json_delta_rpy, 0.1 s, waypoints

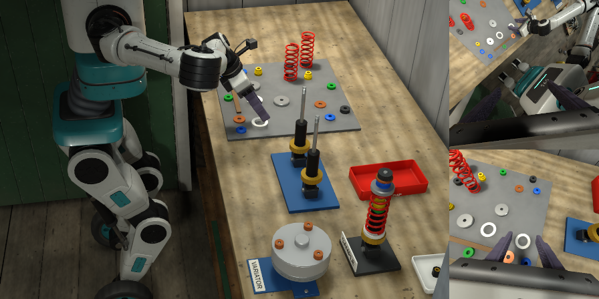R 446 -203 63, 50 4 -86, 9 -100 1, 64. L 276 92 466, -28 -31 -91, -51 -76 41, 128. Base. Camera 76 -1685 1124, 14 77 -62, 98 -18 -1

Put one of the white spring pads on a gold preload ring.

{"right": {"position": {"x": 0.0, "y": 0.7, "z": -6.7}, "rotation": {"roll": 0.2, "pitch": -0.1, "yaw": 0.0}}, "left": {"position": {"x": -0.6, "y": 0.2, "z": 0.2}, "rotation": {"roll": 0.1, "pitch": 0.2, "yaw": 0.1}}, "base": {"forward": -0.4, "left": 0.0, "turn_left": 0.0}}
